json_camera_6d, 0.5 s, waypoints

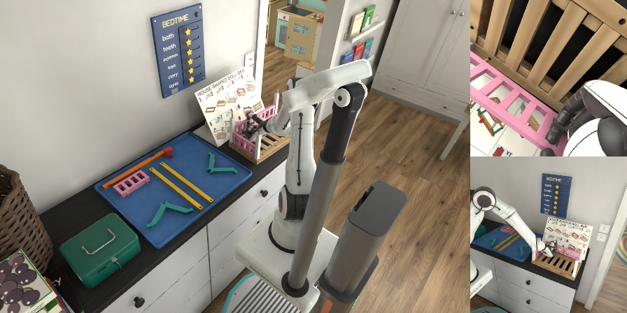R 58 -194 1677, -64 -53 56, 2 71 70, 0, tips 25 53 154, 26 81 156, 9 64 89, -15 61 80, -31 59 73. Base. Camera 1086, 2 -75 -67
{"arm": {"position": [0.058, -0.194, 1.677], "rotation": [0.770, -0.457, 0.446, 0.017, 0.713, 0.701], "gripper": 0.000, "thumb": [0.025, 0.053, 0.154], "index": [0.026, 0.081, 0.156], "middle": [0.009, 0.064, 0.089], "ring": [-0.015, 0.061, 0.080], "little": [-0.031, 0.059, 0.073]}, "base": [0.000, 0.000, 0.000]}

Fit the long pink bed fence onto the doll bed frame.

{"arm": {"position": [0.057, -0.190, 1.680], "rotation": [0.769, -0.459, 0.444, 0.019, 0.712, 0.702], "gripper": 0.000, "thumb": [0.024, 0.063, 0.150], "index": [0.028, 0.070, 0.150], "middle": [0.009, 0.064, 0.089], "ring": [-0.014, 0.060, 0.079], "little": [-0.030, 0.059, 0.073]}, "base": [0.000, 0.000, 0.000]}
